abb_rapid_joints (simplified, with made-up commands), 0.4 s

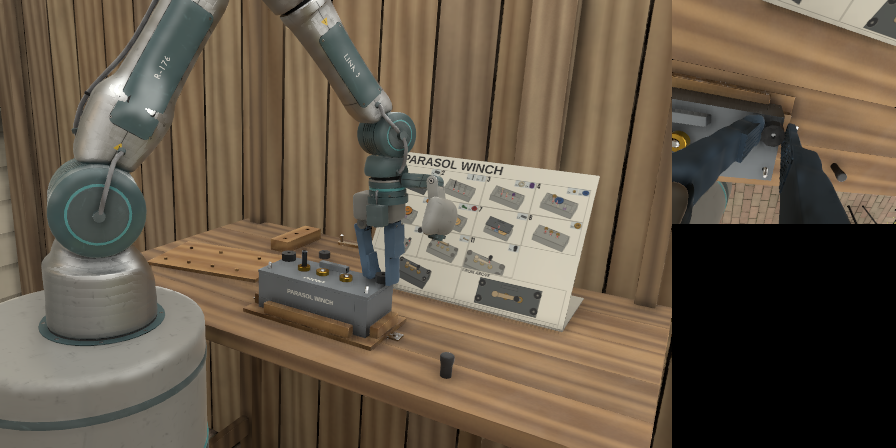R joints 21 23 119 -7 35 157, 463 -189 96, 2 -9 -100, 14 -99 9, 26. Torso joints 169. Base. Camera -322 -802 465, 70 66 -27, 70 -72 4
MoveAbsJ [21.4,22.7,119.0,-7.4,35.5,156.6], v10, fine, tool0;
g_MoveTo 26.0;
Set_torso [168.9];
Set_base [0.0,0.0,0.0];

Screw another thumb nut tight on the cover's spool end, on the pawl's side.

MoveAbsJ [21.3,22.7,118.8,-7.7,36.3,163.3], v10, fine, tool0;
g_MoveTo 21.2;
